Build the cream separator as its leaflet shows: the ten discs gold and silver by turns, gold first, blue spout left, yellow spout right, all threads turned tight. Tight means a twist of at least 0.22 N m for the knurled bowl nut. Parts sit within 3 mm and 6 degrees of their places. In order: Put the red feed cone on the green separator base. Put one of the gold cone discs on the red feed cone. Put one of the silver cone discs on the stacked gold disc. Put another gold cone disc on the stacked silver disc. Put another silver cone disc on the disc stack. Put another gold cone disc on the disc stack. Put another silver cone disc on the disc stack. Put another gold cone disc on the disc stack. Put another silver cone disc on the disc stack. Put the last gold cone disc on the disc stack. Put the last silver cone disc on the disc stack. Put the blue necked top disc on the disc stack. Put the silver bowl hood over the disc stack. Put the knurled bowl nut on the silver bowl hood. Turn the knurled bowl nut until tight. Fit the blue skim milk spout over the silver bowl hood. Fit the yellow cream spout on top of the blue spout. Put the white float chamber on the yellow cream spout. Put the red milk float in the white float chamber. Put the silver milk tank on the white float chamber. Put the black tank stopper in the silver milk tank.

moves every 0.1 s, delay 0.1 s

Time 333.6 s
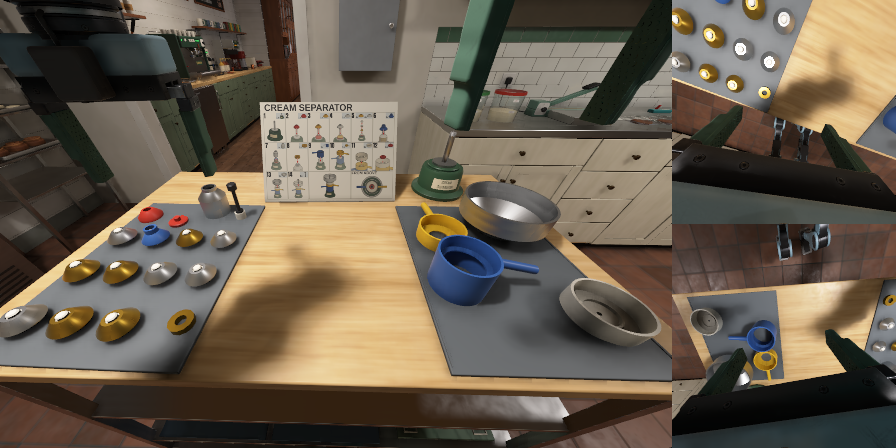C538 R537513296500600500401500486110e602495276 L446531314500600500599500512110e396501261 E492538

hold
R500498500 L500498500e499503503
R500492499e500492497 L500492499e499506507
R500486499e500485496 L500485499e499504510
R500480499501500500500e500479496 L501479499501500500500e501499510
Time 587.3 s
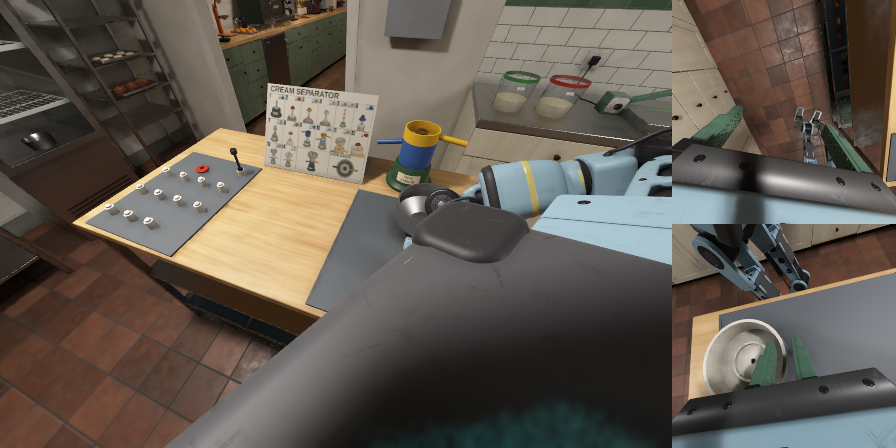C548 R545626305478576439406500534015e620545315 L358557240500600500577500564110e378524169 E460548

hold
hold
hold
R500489500
R499479501
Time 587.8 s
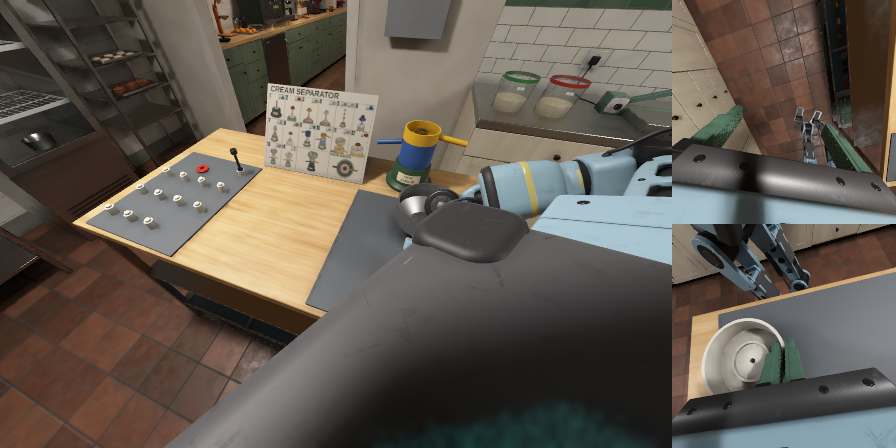C548 R545626305478576439406500534006e620545315 L358557240500600500577500564110e378524169 E460548

R493475505500498500500
R485475510500495500500
R475475517500492500500
R467475523499490500500
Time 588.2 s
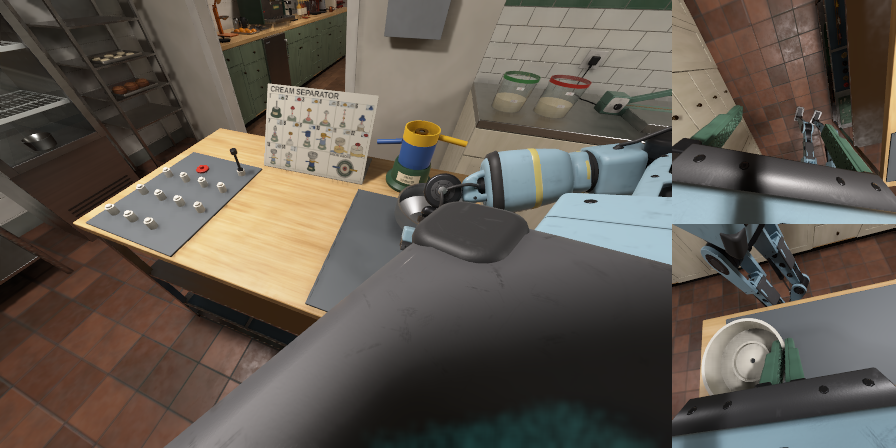C548 R541615308481577439404500529006e618545318 L358557240500600500577500564110e378524169 E460548

R463477526499489500500
R462478527500489500500e457515536
R462479526500489500500e456509533
R464480525500489500500
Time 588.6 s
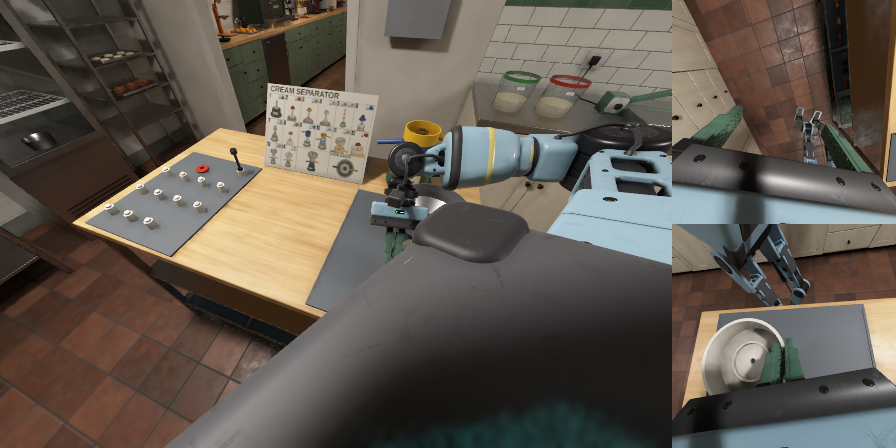C548 R527606318490576436401500515006e606551330 L358557240500600500577500564110e378524169 E460548

R471485519500491500500
R479489514500494500500
R488493509501496500500
R494497504
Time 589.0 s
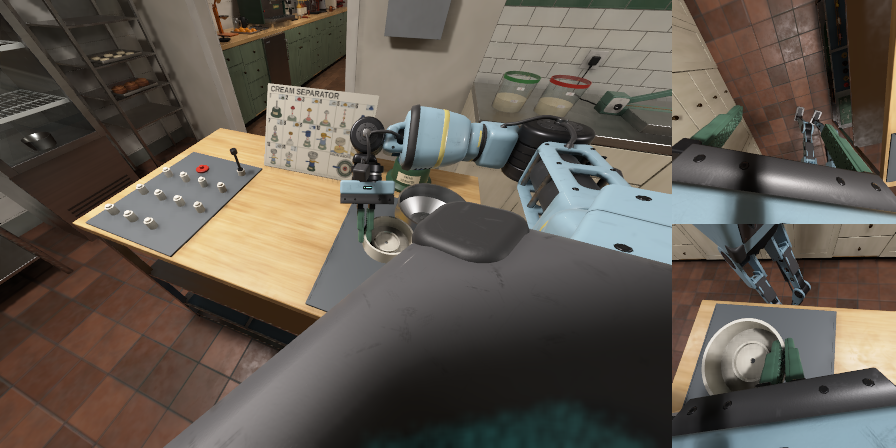C548 R514599327499576435400500500006e588553340 L358557240500600500577500564110e378524169 E460548

R498499502
hold
hold
hold
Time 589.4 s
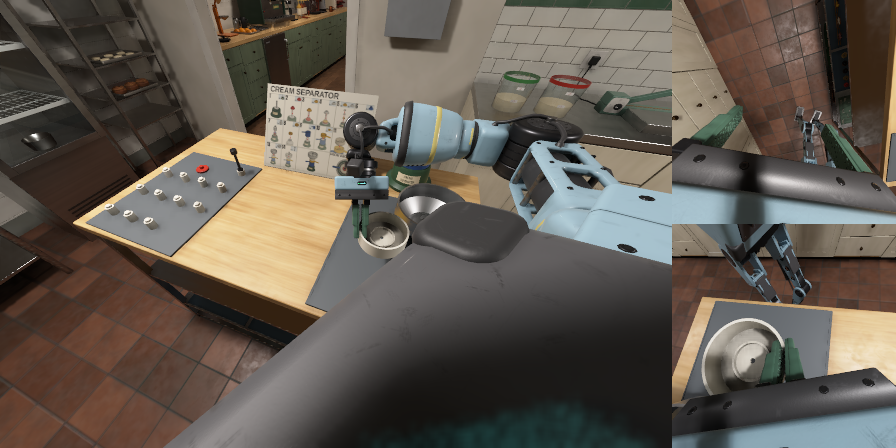C548 R513598328500577436400500499006e587553341 L358557240500600500577500564110e378524169 E460548

hold
B501501499
B504504497
B508508495
B513512492
B517515489
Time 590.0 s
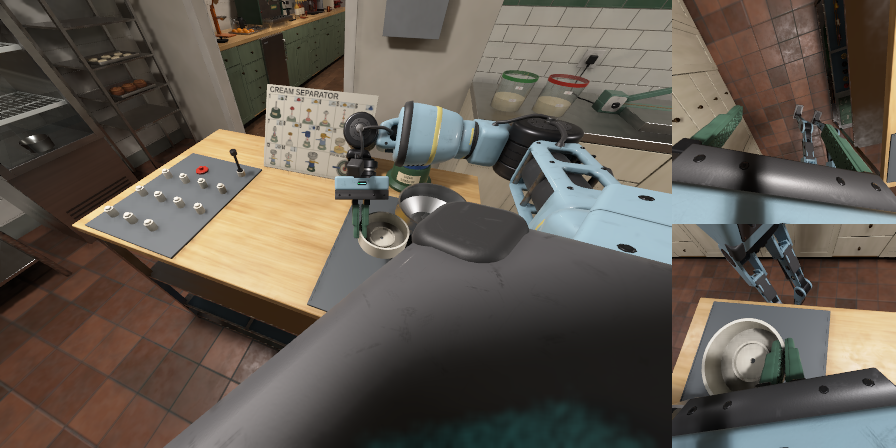C548 R513598328500577436400499499006e587553341 L358557240500600500577500564110e378524168 E460548

B521519486
B525522483
B529526481
B532528479
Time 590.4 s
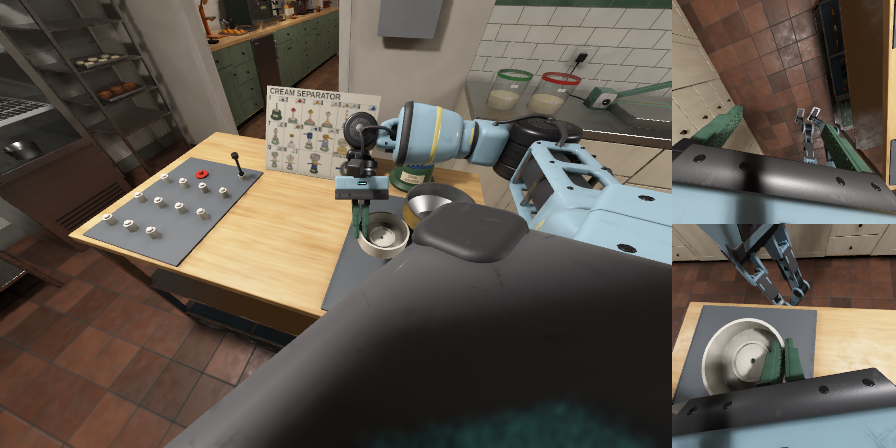C548 R513598328500577436400499499006e588553341 L358557240500600500577500564110e380524168 E460548

B534531477
B537533475
B539534474
B540535473
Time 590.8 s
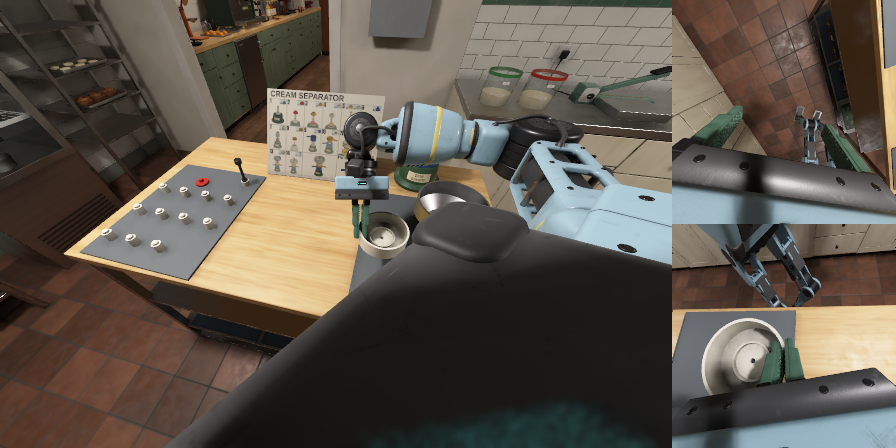C548 R513598328500577436400499499006e589553341 L358557240500600500577500564110e381524167 E460548

B541537473
B542537472
B542537472
B542537472
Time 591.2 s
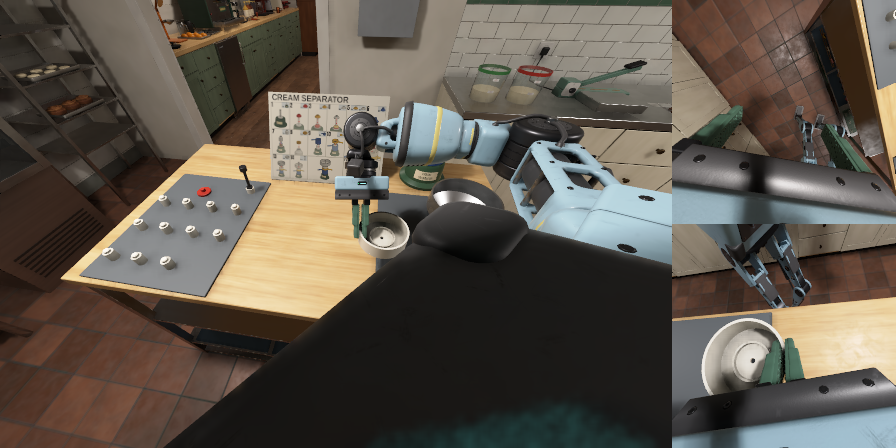C548 R513598328500577436400500499006e589553341 L358557240500600500577500564110e381524167 E460548

B541536473
B540535474
B538534475
B535532476
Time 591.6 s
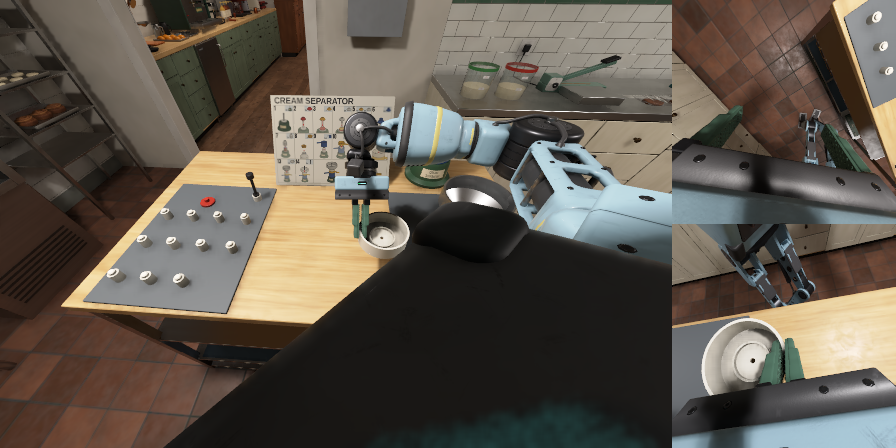C548 R513598328500577436400500499006e589553341 L358557240500600500577500564110e381524167 E460548

B532529478
B530526480
B526523483
B522520485
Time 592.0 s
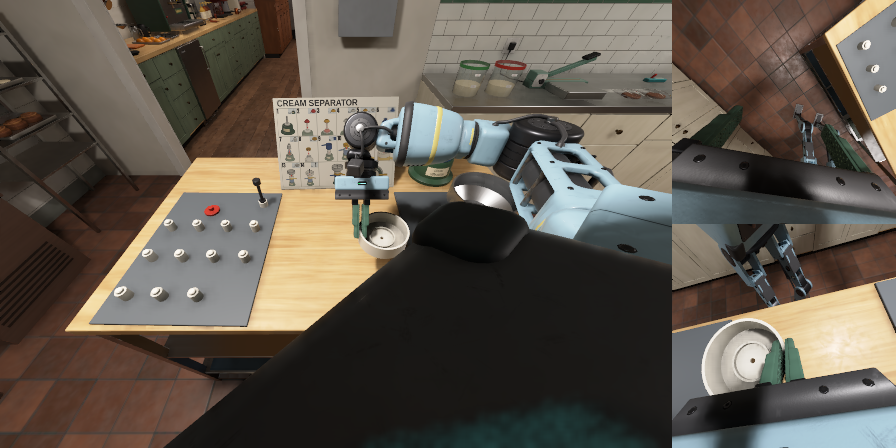C548 R513598328500577436400500499006e589553341 L358557240500600500577500564110e380524168 E460548

B519517487
B515513490
B510510493
B505506496
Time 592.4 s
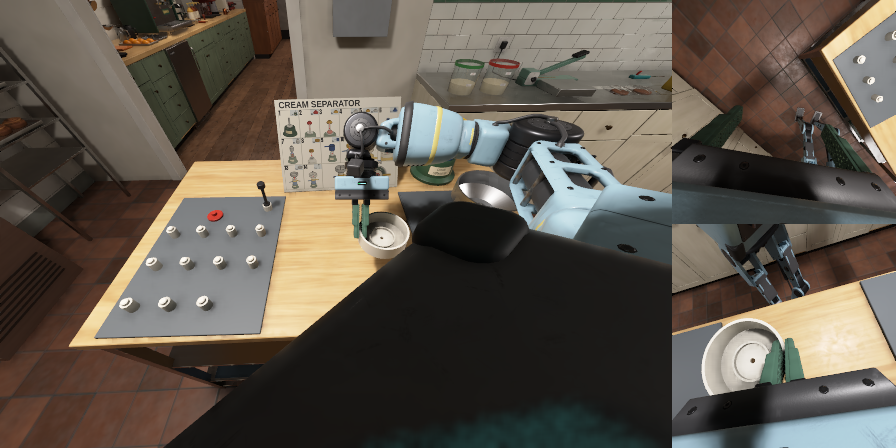C548 R513598328500577436400500499006e588553340 L358557240500600500577500564110e378524169 E460548

hold
hold
hold
hold
